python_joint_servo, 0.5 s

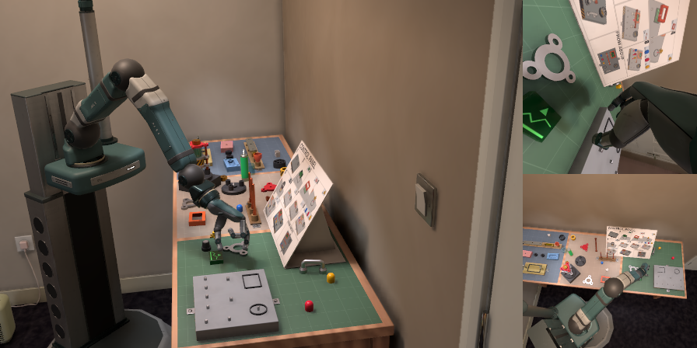R joints -1 45 103 -17 -49, 702 1 76, 36 -45 -82, 78 63 0, 35, tips 15 12 125, 15 81 125, 6 44 74. Torso joints 656. Base. Camera 1684 -1085 867, -58 73 -36, 79 61 -4
arm.servo_j([-0.025, 0.780, 1.796, -0.293, -0.863])
arm.gripper.move(0.035)
arm.move_thumb(0.015, 0.012, 0.125)
arm.move_index(0.015, 0.081, 0.125)
arm.move_middle(0.006, 0.044, 0.074)
torso.move(0.656)
base.move(0.000, 0.000, 0.000)

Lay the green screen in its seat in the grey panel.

arm.servo_j([-0.041, 0.675, 1.981, -0.371, -0.864])
arm.move_thumb(0.016, 0.013, 0.125)
arm.move_index(0.016, 0.081, 0.125)
arm.move_middle(0.006, 0.043, 0.074)
